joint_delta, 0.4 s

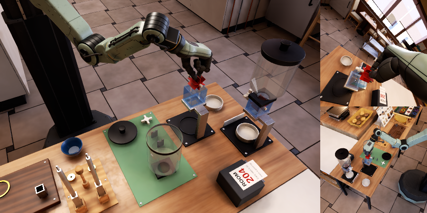R joints -24 45 84 31 -92 -45, 678 393 306, 16 11 -98, 20 97 15, 0, tips 19 46 148, 22 62 150, 8 54 76, -14 51 68. Torso joints 684. Camera 1192 -102 878, -58 37 -73, 54 84 0

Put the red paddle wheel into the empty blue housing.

R496478494488532499500t502513496i503486495m500499500r500500500
